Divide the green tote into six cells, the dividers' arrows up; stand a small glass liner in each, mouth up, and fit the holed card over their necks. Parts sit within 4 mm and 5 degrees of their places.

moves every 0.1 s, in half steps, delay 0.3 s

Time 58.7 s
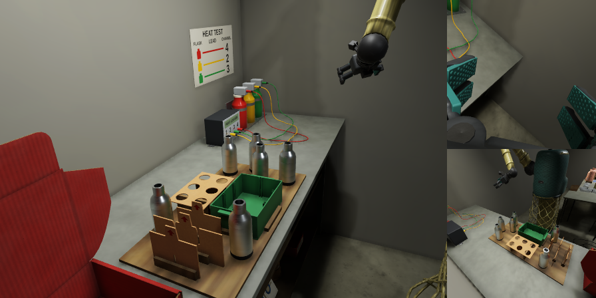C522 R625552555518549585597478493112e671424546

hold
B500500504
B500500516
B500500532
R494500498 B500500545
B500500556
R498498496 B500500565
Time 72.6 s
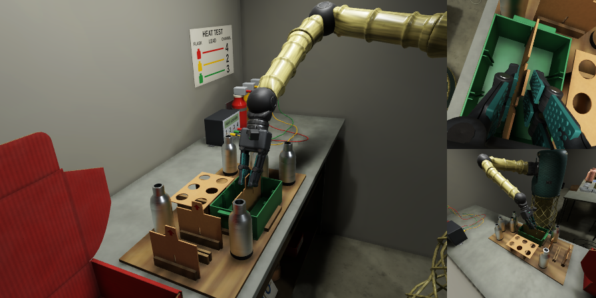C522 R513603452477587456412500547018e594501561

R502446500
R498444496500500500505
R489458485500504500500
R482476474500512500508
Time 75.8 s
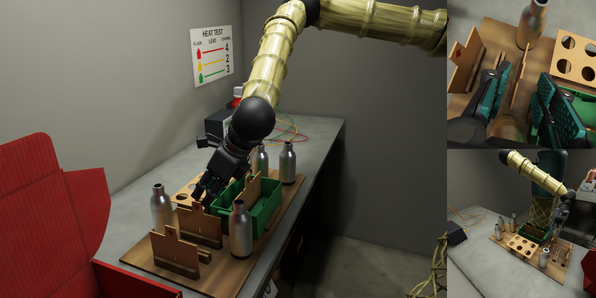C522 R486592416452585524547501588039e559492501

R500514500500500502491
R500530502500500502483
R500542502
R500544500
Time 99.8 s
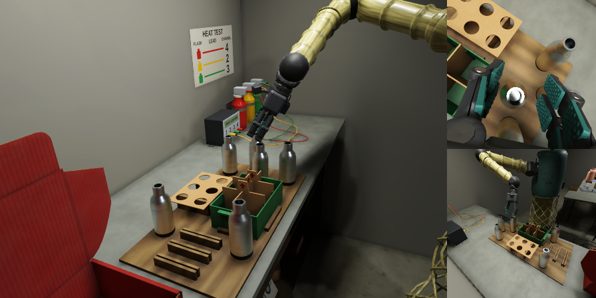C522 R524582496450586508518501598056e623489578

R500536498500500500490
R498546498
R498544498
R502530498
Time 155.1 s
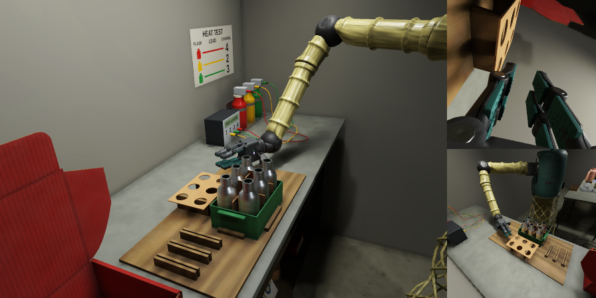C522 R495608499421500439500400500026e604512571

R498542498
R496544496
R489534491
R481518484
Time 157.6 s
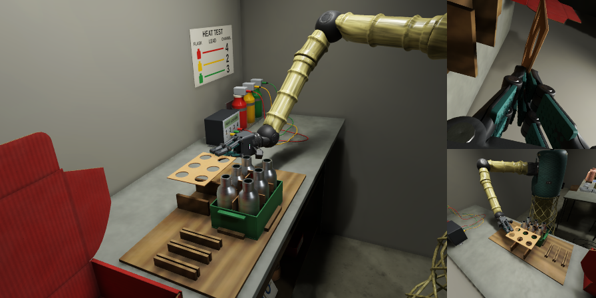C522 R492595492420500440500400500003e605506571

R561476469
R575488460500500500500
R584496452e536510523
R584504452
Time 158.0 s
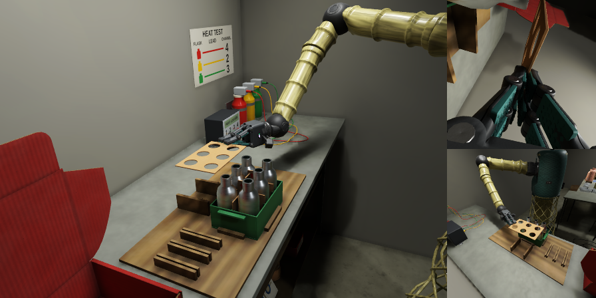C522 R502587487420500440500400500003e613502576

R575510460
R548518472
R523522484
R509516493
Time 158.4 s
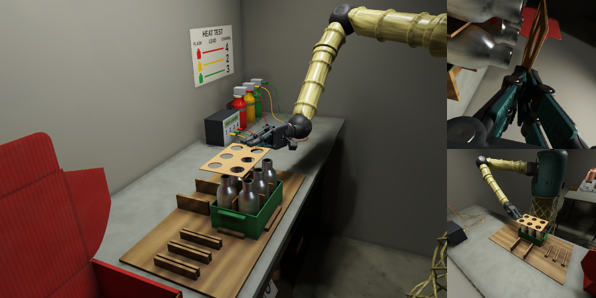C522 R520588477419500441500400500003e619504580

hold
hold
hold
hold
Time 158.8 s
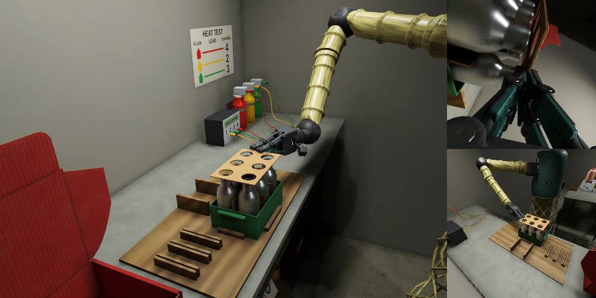C522 R523591475420500440500400500003e618506579

R500504500
R500510500
R498512498
R498510498
R500510500
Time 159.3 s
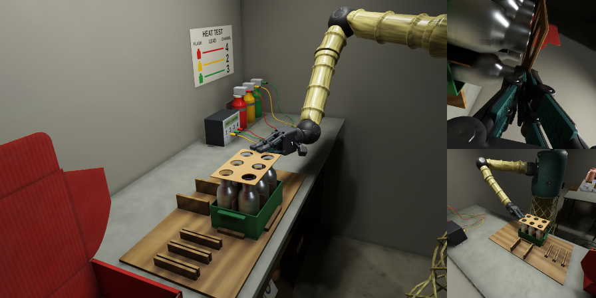C522 R523591475420500440500400500003e618506579

R500510500
R500510500
R500510498
R500512498
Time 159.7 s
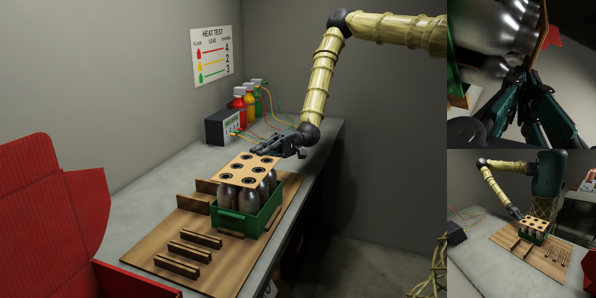C522 R523594475420500440500400500003e616507578

R500512500
R500510500
R500510498
R500510498
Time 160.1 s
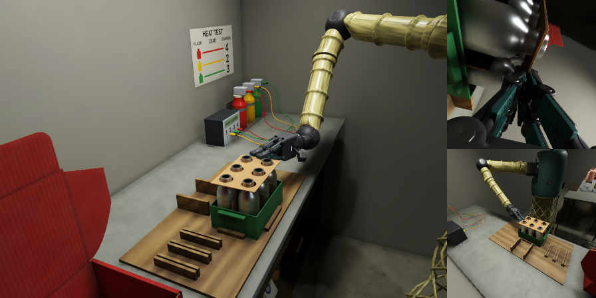C522 R523597475420500440500400500003e614509578

hold
hold
hold
R502500498500500500510
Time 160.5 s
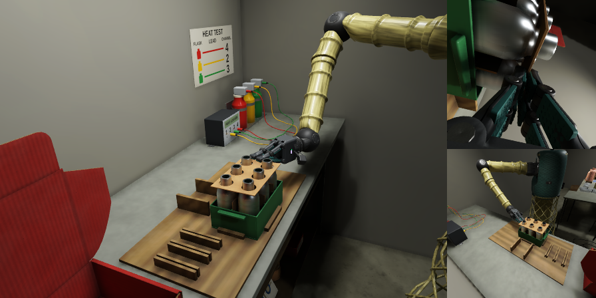C522 R523599475420500440500400500003e613510577

R500500498500500500507
hold
hold
R508498505
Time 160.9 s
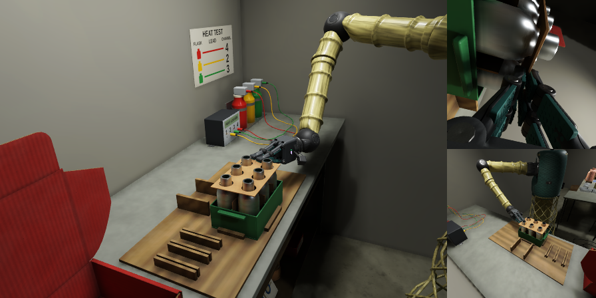C522 R523599475420500440500400500014e613510577

R519498514
R530498520
R536496525
R532490523500500500540
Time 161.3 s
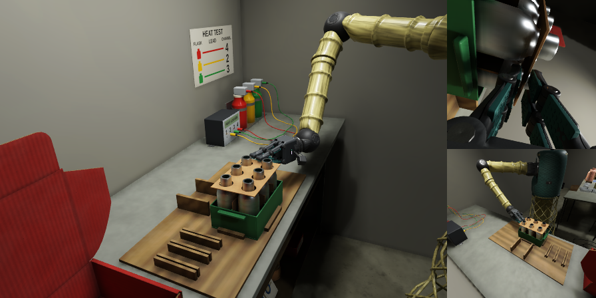C522 R524599476420500440500400500013e616510578

R526482520500500500540
R521470514500500500540
R515460509500500500540
R509442507500500500540e560488523
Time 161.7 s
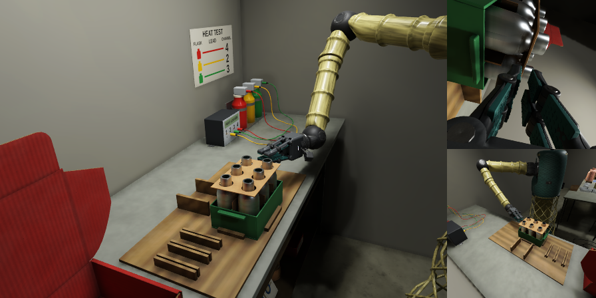C522 R531598481420500440500400500013e626509584

R508422503500500500540e574488526
R506422502500500500532
R504438502
R502462500
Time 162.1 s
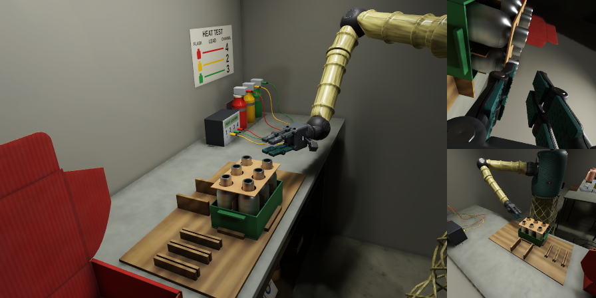C522 R534587484419500441500400500048e639506589

hold
hold
hold
R500498498
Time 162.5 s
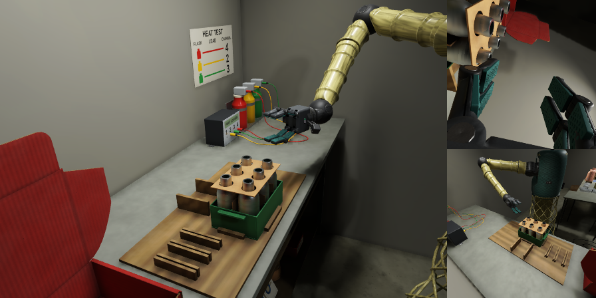C522 R535575484419500441500400500070e647505591

hold
hold
hold
hold
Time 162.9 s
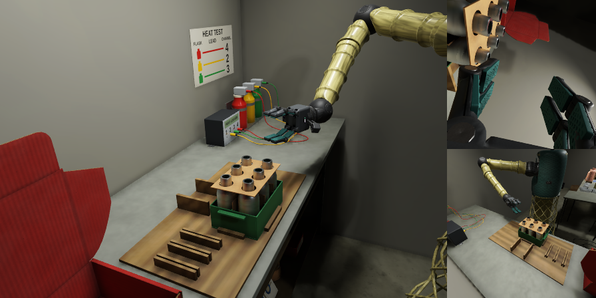C522 R535575484419500441500400500070e647505591

hold
hold
hold
hold
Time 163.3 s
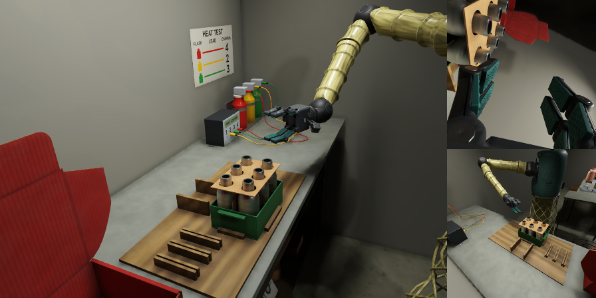C522 R535575484419500441500400500070e647505591

hold
hold
hold
hold
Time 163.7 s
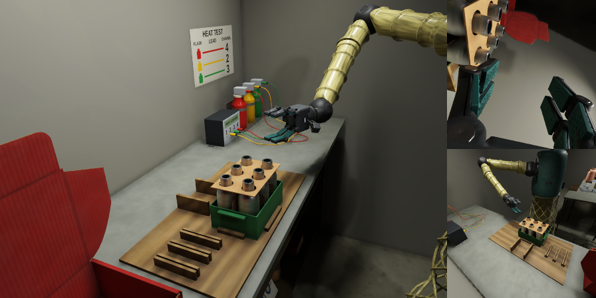C522 R535575484419500441500400500070e647505591

done
